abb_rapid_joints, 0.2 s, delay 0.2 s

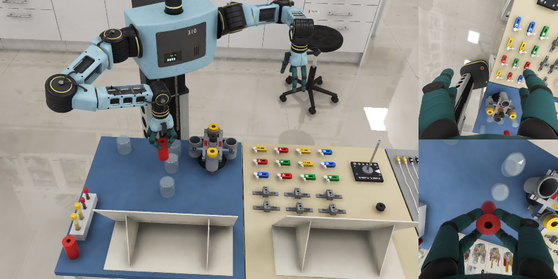R joints 84 60 -104 142 72 -81 1, 291 -167 187, 0 -1 -100, 12 99 -1, 17, tips 19 -16 131, 19 17 130, -19 16 131, -19 -16 130. L joints 126 107 -114 134 -90 105 13, 303 390 305, 0 0 -100, 96 -26 0, 112, tips 19 66 131, 19 -66 131, -19 -66 131, -19 66 131. Torso joints 801. Base. Camera 1329 -540 1226, -64 35 -68, 46 89 2
T_ROB_R: MoveAbsJ [83.9,59.9,-104.2,142.1,72.4,-81.3,0.7], vmax, fine, tool0;
T_ROB_R: g_MoveTo 17.0;
T_ROB_R: Set_thumb [19.0,-16.1,130.8];
T_ROB_R: Set_index [18.6,17.1,130.4];
T_ROB_R: Set_middle [-18.6,16.2,130.7];
T_ROB_R: Set_ring [-18.6,-16.1,130.5];
T_ROB_L: MoveAbsJ [126.4,107.4,-113.7,134.0,-89.6,105.4,13.5], vmax, fine, tool0;
T_ROB_L: g_MoveTo 111.7;
T_ROB_L: Set_thumb [18.6,66.1,131.0];
T_ROB_L: Set_index [18.6,-66.1,131.0];
T_ROB_L: Set_middle [-18.6,-66.1,131.0];
T_ROB_L: Set_ring [-18.6,66.1,131.0];
Set_torso [801.0];
Set_base [0.0,0.0,0.0];

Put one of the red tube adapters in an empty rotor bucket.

T_ROB_R: MoveAbsJ [86.0,27.7,-98.3,134.5,80.2,-85.4,-5.5], vmax, fine, tool0;
T_ROB_R: g_MoveTo 2.2;
T_ROB_R: Set_thumb [18.3,-9.0,128.4];
T_ROB_R: Set_index [18.6,6.0,126.8];
T_ROB_R: Set_middle [-18.6,4.9,126.9];
T_ROB_R: Set_ring [-18.6,-5.8,126.9];
T_ROB_L: MoveAbsJ [126.4,107.6,-113.7,134.0,-89.6,105.4,13.4], vmax, fine, tool0;
Set_base [-0.1,0.0,0.0];
